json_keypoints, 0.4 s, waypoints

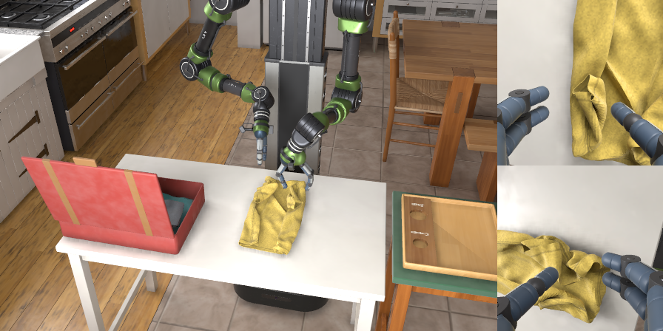R 271 -66 112, 30 5 -95, -95 -12 -30, 46, tips 0 -32 145, 12 31 147, -12 31 147. L 408 95 112, 9 15 -98, 0 -99 -15, 65, tips 0 42 145, 12 -41 146, -12 -40 146. Base. Camera 1933 310 1232, -80 -20 -56, -24 97 -1
{"right": {"points": [235.8, -71.7, 226.3, 302.4, -61.5, 121.7, 240.4, -69.7, 102.0], "thumb": [0.0, -31.8, 145.2], "index": [11.5, 31.0, 146.8], "middle": [-11.5, 30.9, 146.8]}, "left": {"points": [397.6, 77.1, 229.9, 407.8, 53.3, 105.3, 408.0, 137.3, 118.2], "thumb": [0.0, 41.6, 145.3], "index": [11.5, -40.6, 146.5], "middle": [-11.5, -40.4, 146.3]}, "base": [0.0, 0.0, 0.000]}

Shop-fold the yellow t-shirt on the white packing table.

{"right": {"points": [328.6, -44.4, 183.7, 382.8, -49.3, 71.9, 318.8, -41.4, 59.7], "thumb": [0.0, -31.9, 145.2], "index": [11.5, 31.1, 146.8], "middle": [-11.5, 31.4, 146.6]}, "left": {"points": [394.7, 88.7, 187.1, 401.2, 49.9, 65.9, 401.2, 135.3, 68.8], "thumb": [0.0, 41.6, 145.2], "index": [11.5, -41.1, 146.5], "middle": [-11.5, -40.9, 146.4]}, "base": [0.1, 0.0, 0.000]}
